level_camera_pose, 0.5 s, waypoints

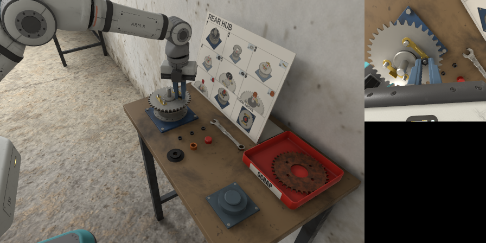R -29 509 741, 0 100 0, 98 0 -17, 12. Base. Camera 605, -3 65 76, 100 4 0
R493627435500600500598500483012 B500500500

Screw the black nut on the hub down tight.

R492627436500600500574500432027
